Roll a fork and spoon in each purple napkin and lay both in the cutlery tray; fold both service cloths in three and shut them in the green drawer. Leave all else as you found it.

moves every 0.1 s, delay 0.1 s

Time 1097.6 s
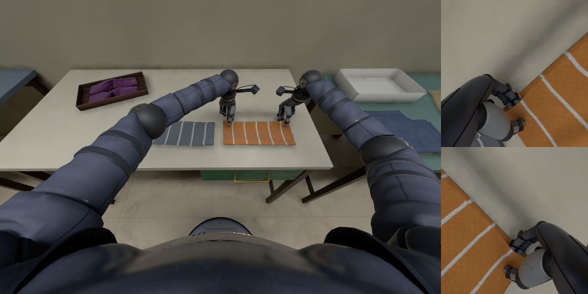C557 R579631373507589455486546588016t515531624i524562625m506562625r490540566l479539559e606579298 L513631374494589455489454412016t515469624i524438625m506437625r490460566l479461559e454571320 E500557

R500500505502500501500 L499500505502500500500e500494502
R501499507503500501500 L499499508504500500500e499492502
R502499509504500500500 L498499510504499500500e501495501
R501499511504500500500 L498500511504500499500
R501500510504500501500 L498500510504500499500
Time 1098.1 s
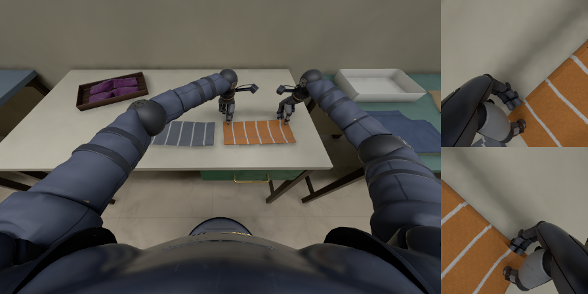C557 R579632377507591459486541590022t515528624i524565625m506565625r490540566l479539559e605578299 L512632379495591459489459409022t515472624i524435625m506435625r490460566l479461559e454568320 E500557

R501500508504500501500 L498499507504500500500
R501497503505500501500 L499496503505500500500
R501493499507500501500 L499493500507500499500
R501488497508500501500 L499488497508500499500
R500483497507500501500 L499484496507500499500
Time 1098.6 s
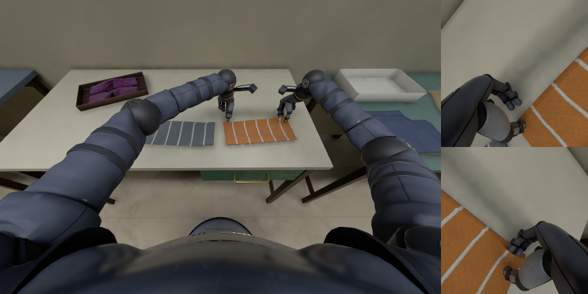C557 R580630380505595469485532594022t515528624i524565625m506565625r490540566l479539559e607579298 L511630381496595469488469406022t515472624i524435625m506435625r490460566l479461559e450568321 E500557

R500480496507500501500 L500480496507500499500
R500481496507500501500 L500480496507500499500
R501488497504501501500 L500488497
L499496499501500500500
R499500500
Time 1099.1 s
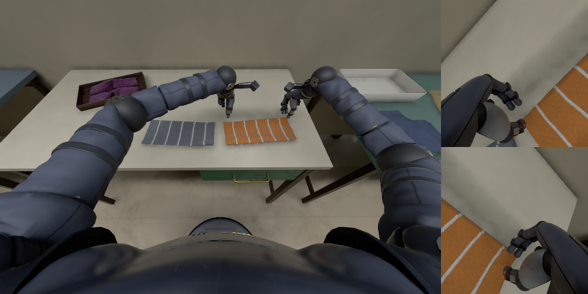C557 R580621379504598480485521597022t515528624i524565625m506565625r490540566l479539559e614578292 L511621380497598480488479403022t515472624i524435625m506435625r490460566l479461559e442565322 E500557

hold
R500500498501499500500t500503500i500497500m500496500 L501500497t500495500i500504500m500504500
R501501490503499501500i500496500m500495500 L503501485502499500500i500505500m500505500
R502503481504499501500t500504500i500496500m500495500 L504503473505498500500t500495500i500505500m500505500e486502499
R503504478505498501500i500495500m500495500e520499476 L505504468505498499500t500496500i500505500m500505500
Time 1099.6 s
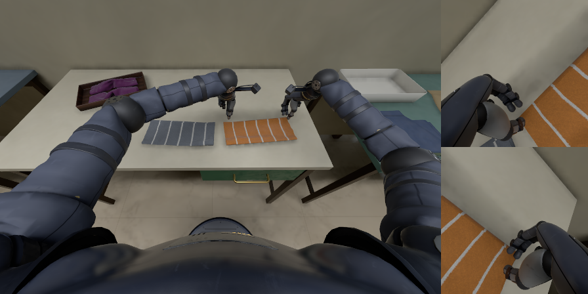C557 R580622376503598482484518597016t515531624i524562625m506561625r490540566l479539559e615578289 L512622376498598482489482402014t515468624i524438625m506438625r490460566l479461559e440566321 E500557

R502504479505498501500t500503500i500495500m500495500 L505504470505499499500t500496500i500505500m500505500
R501505481505498501500i500495500 L505505473505499500500t500496500
R501505484505498502500t500503501 L504506476505498500500t500494498i499504499m500503498r500500499
R502506487505498502500t500503501 L503507480505498500500t500499500i500501500m500501500r500500499
R502506489505498501500t500502500 L503507484505498500500t500495498i499503499m500503499
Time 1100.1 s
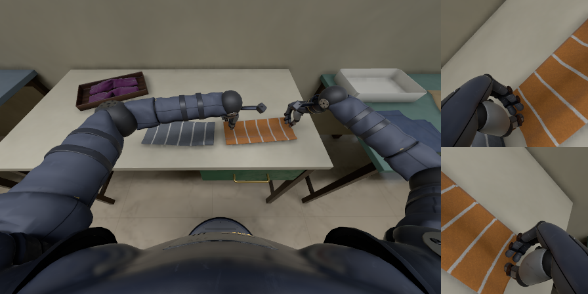C557 R581624366501600492480508598006t515534625i524556625m506556625r490540566l479539559e624578277 L515624361499600493492493401001t515461623i523445625m506445624r490460566l479461559e435568320 E500557

R501506492505498501500t500505498i499498499m500498499r500500499 L502507488505498500500t501490497i499506498m499506498r500500497l501500498
R500507495505499501500t500502500i500501500m501500500r499500500 L501507493505499499500t500502501i500499500m500499500r500500501l500499500
R500508497i500501500m500501500r500500501 L500507497m500497501l500500501
R500508499r500500501 L500508499r500500502
R500509500 L500509500e502501500
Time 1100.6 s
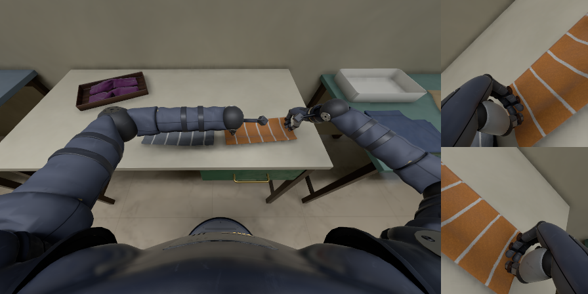C557 R582628363500600500478500598003t515538625i524556625m507556625r490540566l479540559e628578270 L516628357500600500494500400001t515461624i523445625m506445625r490460566l479461559e434572319 E500557

R500510500 L500510500
R500510500 L500509500
R500509500 L500509499
R500505500 L500506500
hold
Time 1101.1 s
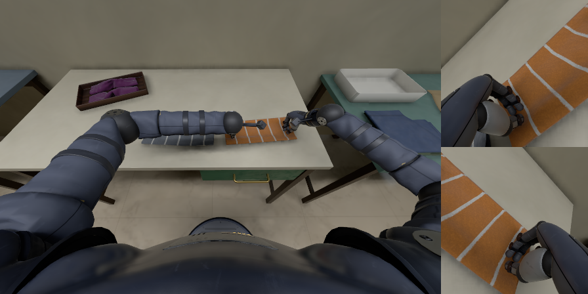C557 R582633363500600499478501598003t515538625i524556625m506556625r490540566l479540559e627579270 L516633357500600500494500400003t515462624i523444625m506444625r490460566l479461560e434574318 E500557

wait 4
L500499499t499500500
hold
hold
hold
R499500490 L498500492
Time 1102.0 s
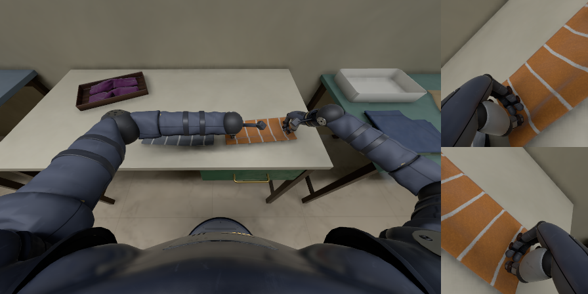C557 R582633363500600500478500598003t515538625i524556625m506556625r490540566l479540559e627580270 L516633357500600500494500400003t515462624i523444625m506444625r490460566l479461560e435574318 E500557

R497500480500501500500 L497500483500501500500
R497500476 L497500479
R497499476501501500500 L497500480500501500500t501500500
R497500477500502500500 L497500481500502500500e495499499
R497501477 L497500481500502500500
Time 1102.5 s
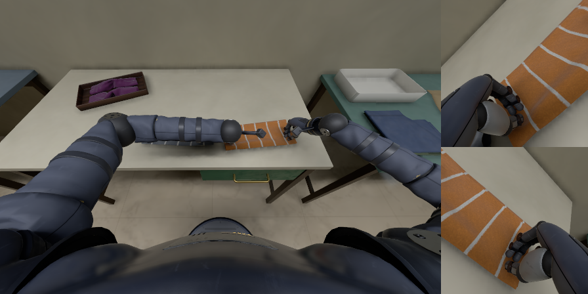C557 R580633352500600500480500598003t515538625i524556625m506556625r490540566l479540559e631577264 L514634348500600500492500400002t515462624i523444625m506444625r490460566l479461560e432576317 E500557

R497500477500501500500 L497500481
R497500477500502500500 L497500480500501500500
R498500477 L497500480500502500500
R498500477500501500500 L497500481
R497500477500502500500 L498500481499502500500
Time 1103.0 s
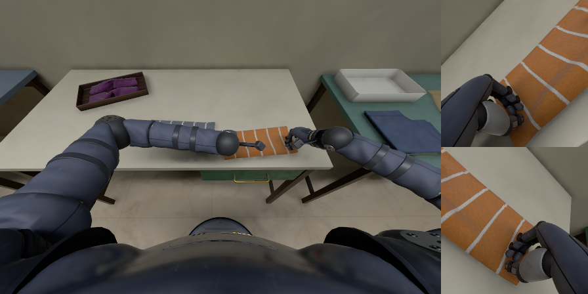C557 R579634339500600500483500598003t515538625i524556625m506556625r490540566l479540559e635572256 L512634337500600501489501401002t515462624i523444625m506444625r490460566l479461560e429577316 E500557

R497500477 L497500481500502501500e498500500
R497500477499501500500 L497500481500502501500e499500500
R498500477499502500500 L497500481e499502499
R498500477 L497500480500501500500
R497500478500501501500 L497500482500501500500
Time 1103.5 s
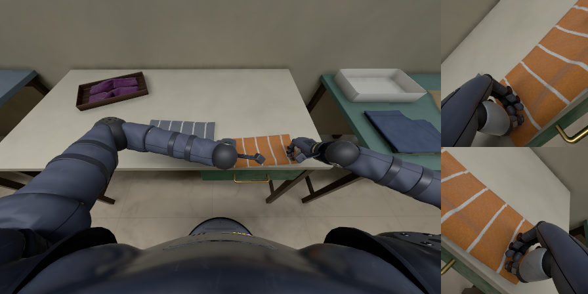C557 R577634326500600500486500599003t515538625i524556625m506556625r490540566l479540559e637565249 L511634326500600500486500401002t515462624i523444625m506444625r490460566l479461560e428578316 E500557

R498500487 L499500489
R499500496
hold
hold
hold
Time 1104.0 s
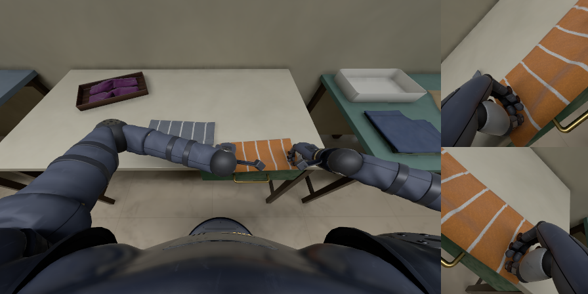C557 R576634322499600500487500599003t515538625i524556625m506556625r490540566l479540559e638561247 L510634322500600500486500401002t515462624i523444625m506444625r490460566l479461560e428580315 E500557

hold
R501500500
R501500500
hold
hold
R500493500 L499493500
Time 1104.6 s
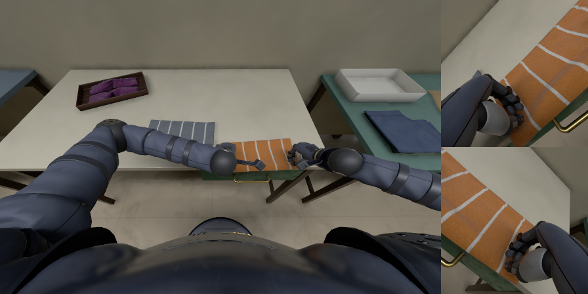C557 R577634322499600500487500599003t515538625i524556625m506556625r490540566l479540559e639560247 L511634322500600500486500401002t515462624i523444625m506444625r490460566l479461560e428580315 E500557

R500487500 L499487500
R500487501 L500488501
R500491503500499499500 L500491503
R500495510498499499500 L500495508497499500500
R499499519495499499500 L499499515495498500500e498493502
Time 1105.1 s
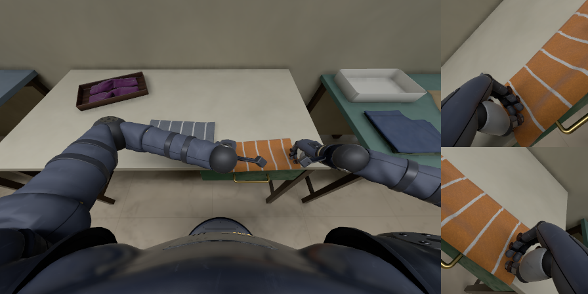C557 R577629322500600500486500599003t515538625i524556625m506556625r490540566l479540559e639558247 L511629323500600500486500401002t515462624i523444625m506444625r490460566l479461560e428578316 E500557

R499500530494498499500 L499500523495498501500
R499500537494498499500 L500500528494499501500
R498500539495498499500 L500500530494498500500
R498500538495498499500e484522533 L499500529495498500500
R499500530495499499500 L499500523495499500500
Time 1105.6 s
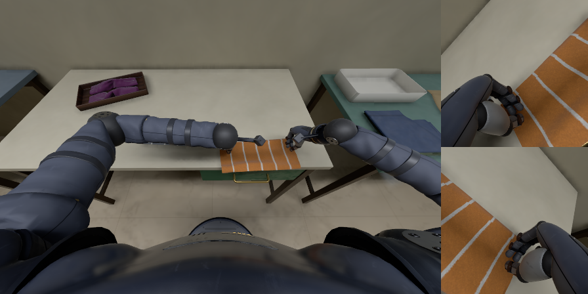C557 R577628338502599490483510598003t515538625i524556625m506556625r490540566l479540559e633573259 L510628335499599490489489401002t515462624i523444625m506444625r490460566l479461560e427574317 E500557

R499500521495499499500 L499500516495499500500
R499505511 L500504508497499500500
R499509503 L500509502
R500510500 L500511500e501502499
R500510500 L500510500
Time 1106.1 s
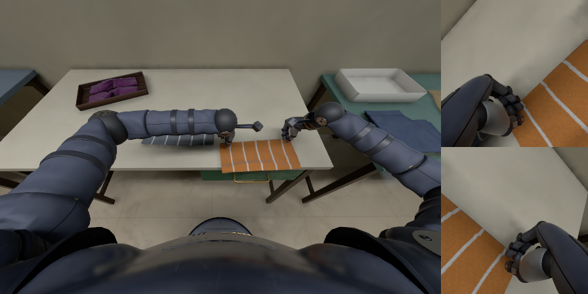C557 R576630348503598483481518597003t515538625i524556625m506556625r490540566l479540559e628579269 L510630342499598483491482402002t515462624i523444625m506444625r490460566l479461560e428574317 E500557

R500507500 L500506500
hold
R500500499
R500499498500502500500
R500499497 L499500499
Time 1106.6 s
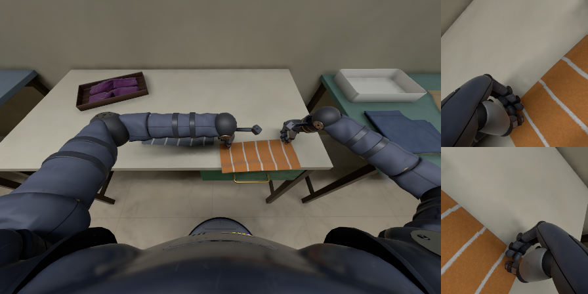C557 R576634348503598483482517597003t515538625i524556625m506556625r490540566l479540559e628580268 L510633343499598483491483402002t515462624i523444625m506444625r490460566l479461560e428575317 E500557

R500500496500502500500 L500500498
R500500495500503500500 L500500497
R500500494 L500500497
R500500493500502500500 L500500497
R501500492500503500500 L500500496
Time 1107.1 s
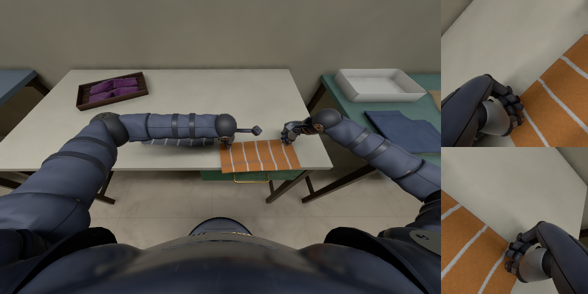C557 R576634346502598483486517597003t515538625i524556625m506556625r490540566l479540559e628579267 L510633342499599483491483402002t515462624i523444625m506444625r490460566l479461560e428575317 E500557

R501499491 L500500496
R500499490500502500500 L500500496
L500500497
R500500498
hold
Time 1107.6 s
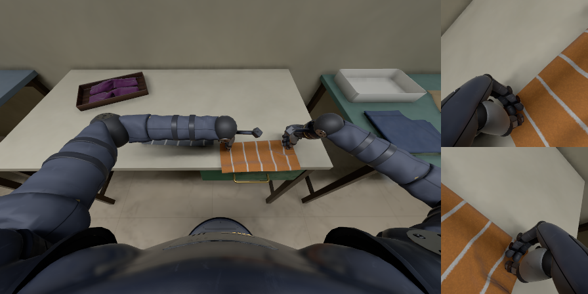C557 R576633342502599483490517598003t515538625i524556625m506556625r490540566l479540559e630578264 L510633340499599483491483402002t515462624i523444625m506444625r490460566l479461560e428576317 E500557

hold
R500492499505499500500t500495500i500504500m500504500 L500492499505500500500t500505500i500495500m500495500
R500484497510498501500t500491500i500508500m500508500 L500483498510501499500t500509500i500491500m500491500
R500481495511498502500 L499480497511502499500
R500481495511498502500 L499481497511501499500
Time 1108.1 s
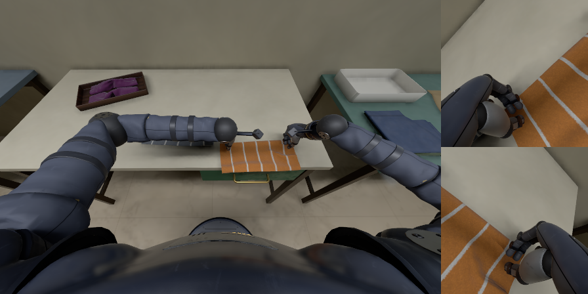C557 R576630341501600490488510599011t515534625i524560625m506560625r490540566l479540559e632575261 L510630339499600490490490401011t515466624i523440625m506440625r490460566l479461560e427575316 E500557

R500482496511498502500 L500482498511501499500
R500484497510498501500 L500484498510502499500e499493502
R500490498506498501500 L500490499506501500500e499492503
R500497499 L500497499502500500500
L500500500
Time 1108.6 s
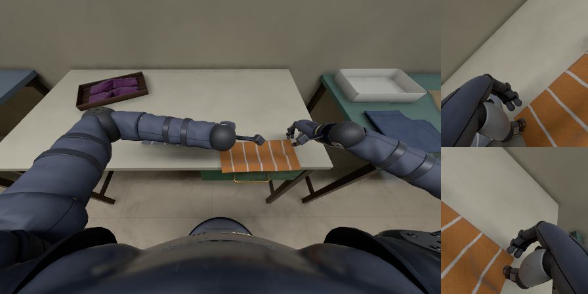C557 R576621340499600508484491598020t515529625i524564625m506564625r490540566l479540559e636567254 L510621339501600508488508401020t515471624i523435625m506436625r490460566l479461560e426571318 E500557

hold
hold
hold
B496500500
B485500500
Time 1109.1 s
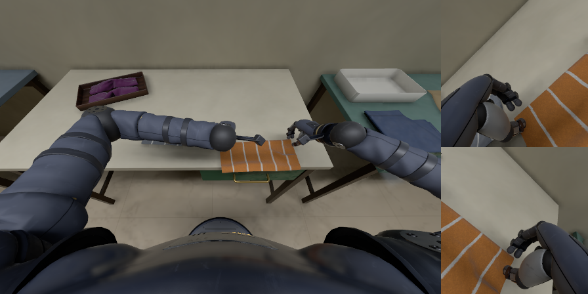C557 R576621340498600508484491598020t515529625i524564625m506564625r490540566l479540559e636567253 L510621339501600509488509401020t515471624i523435625m506436625r490460566l479461560e426571318 E500557

B471500500
B458500499
B449500499
B445500499
B448500500
